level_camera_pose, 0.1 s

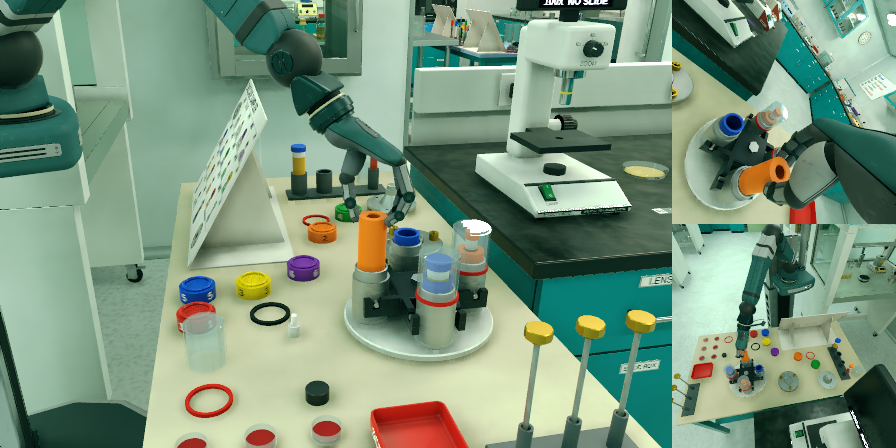R 54 309 773, -2 99 -17, 99 0 -17, 33, tips 16 22 124, 21 70 125, 4 70 125. Base. Camera 485, 0 39 92, 100 0 0
R514577443498599483599500483033t500500500i500500500m500500500 B500500500

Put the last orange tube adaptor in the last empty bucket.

R513584443498599485598499481018t501512498i499492498m500495498
